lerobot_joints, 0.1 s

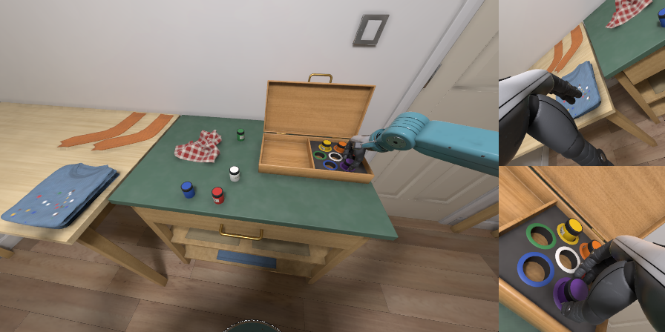R joints 100 71 -98 98 58 -55 55, 583 -424 55, 0 0 -100, 97 -25 0, 39, tips 14 20 124, 22 73 126, 4 73 125. L joints -22 56 80 133 86 -101 10, 312 474 200, 0 0 -100, -100 0 0, 96, tips 15 12 123, 21 -106 124, 4 -106 125. Torso joints 212. Base. Head -7 45. Camera 190 -10 468, 70 -9 -70, -12 -99 0
{"right_j1.pos": 100.1, "right_j2.pos": 70.7, "right_j3.pos": -98.1, "right_j4.pos": 98.4, "right_j5.pos": 58.0, "right_j6.pos": -54.9, "right_j7.pos": 54.5, "right_grip.pos": 40, "right_thumb_x.pos": 14.4, "right_thumb_y.pos": 19.5, "right_thumb_z.pos": 124.4, "right_index_x.pos": 21.6, "right_index_y.pos": 73.2, "right_index_z.pos": 125.7, "right_middle_x.pos": 3.8, "right_middle_y.pos": 73.0, "right_middle_z.pos": 125.1, "left_j1.pos": -22.2, "left_j2.pos": 56.4, "left_j3.pos": 80.3, "left_j4.pos": 132.9, "left_j5.pos": 86.5, "left_j6.pos": -101.1, "left_j7.pos": 9.8, "left_grip.pos": 100, "left_thumb_x.pos": 15.2, "left_thumb_y.pos": 12.0, "left_thumb_z.pos": 123.1, "left_index_x.pos": 21.2, "left_index_y.pos": -105.6, "left_index_z.pos": 124.2, "left_middle_x.pos": 4.1, "left_middle_y.pos": -106.2, "left_middle_z.pos": 125.3, "t1.pos": 211.9, "forward.pos": 0.0, "left.pos": 0.0, "turn_left.pos": 0.0, "pan.pos": -7.0, "tilt.pos": 44.7}

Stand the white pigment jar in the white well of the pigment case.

{"right_j1.pos": 100.1, "right_j2.pos": 70.7, "right_j3.pos": -98.1, "right_j4.pos": 98.4, "right_j5.pos": 58.0, "right_j6.pos": -54.9, "right_j7.pos": 54.5, "right_grip.pos": 46, "right_thumb_x.pos": 15.4, "right_thumb_y.pos": 17.5, "right_thumb_z.pos": 124.4, "right_index_x.pos": 21.5, "right_index_y.pos": 76.6, "right_index_z.pos": 125.7, "right_middle_x.pos": 3.9, "right_middle_y.pos": 76.4, "right_middle_z.pos": 125.0, "left_j1.pos": -22.2, "left_j2.pos": 56.4, "left_j3.pos": 80.3, "left_j4.pos": 132.9, "left_j5.pos": 86.5, "left_j6.pos": -101.1, "left_j7.pos": 9.8, "left_grip.pos": 100, "left_thumb_x.pos": 15.2, "left_thumb_y.pos": 12.0, "left_thumb_z.pos": 123.1, "left_index_x.pos": 21.2, "left_index_y.pos": -105.6, "left_index_z.pos": 124.2, "left_middle_x.pos": 4.1, "left_middle_y.pos": -106.2, "left_middle_z.pos": 125.3, "t1.pos": 211.9, "forward.pos": 0.1, "left.pos": 0.0, "turn_left.pos": 0.0, "pan.pos": -6.8, "tilt.pos": 44.7}
